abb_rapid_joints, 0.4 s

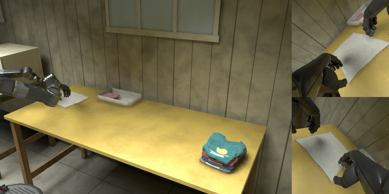R joints 58 21 -66 82 29 -65 46, 593 -56 84, 7 1 -100, 98 19 7, 43, tips 15 18 124, 21 75 125, 4 75 125, -13 76 122, -27 78 109. L joints 63 33 -72 81 44 -53 37, 607 140 83, 7 -2 -100, -96 28 -7, 42, tips 15 -19 124, 21 -75 126, 4 -76 126, -12 -76 122, -28 -77 109. Torso joints 336. Base. Camera -735 -1627 905, 78 48 -39, 52 -85 -2
T_ROB_R: MoveAbsJ [57.9,21.1,-65.6,81.9,29.3,-65.3,46.4], vmax, fine, tool0;
T_ROB_R: g_MoveTo 42.6;
T_ROB_R: Set_thumb [15.1,17.8,124.1];
T_ROB_R: Set_index [20.8,75.4,125.5];
T_ROB_R: Set_middle [4.0,75.4,125.1];
T_ROB_R: Set_ring [-12.8,75.9,121.8];
T_ROB_R: Set_little [-27.4,78.1,109.4];
T_ROB_L: MoveAbsJ [63.0,33.1,-72.3,81.2,43.6,-53.2,37.1], vmax, fine, tool0;
T_ROB_L: g_MoveTo 41.7;
T_ROB_L: Set_thumb [14.7,-18.9,124.2];
T_ROB_L: Set_index [21.5,-75.4,125.7];
T_ROB_L: Set_middle [4.2,-75.8,125.6];
T_ROB_L: Set_ring [-12.3,-75.9,121.8];
T_ROB_L: Set_little [-28.0,-77.3,109.4];
Set_torso [336.2];
Set_base [0.0,0.0,0.0];

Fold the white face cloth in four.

T_ROB_R: MoveAbsJ [57.3,21.0,-65.8,81.3,28.8,-64.4,46.5], vmax, fine, tool0;
T_ROB_R: g_MoveTo 43.0;
T_ROB_R: Set_thumb [15.0,18.0,124.2];
T_ROB_R: Set_middle [3.8,76.1,125.2];
T_ROB_R: Set_ring [-12.7,76.1,121.8];
T_ROB_R: Set_little [-27.1,77.8,109.3];
T_ROB_L: MoveAbsJ [62.4,32.7,-72.4,80.5,43.1,-52.4,37.1], vmax, fine, tool0;
T_ROB_L: g_MoveTo 41.8;
T_ROB_L: Set_thumb [14.8,-18.7,124.2];
T_ROB_L: Set_index [21.4,-75.4,125.6];
T_ROB_L: Set_ring [-12.0,-75.9,121.8];
T_ROB_L: Set_little [-27.9,-77.5,109.4];
Set_base [-0.1,0.0,0.0];
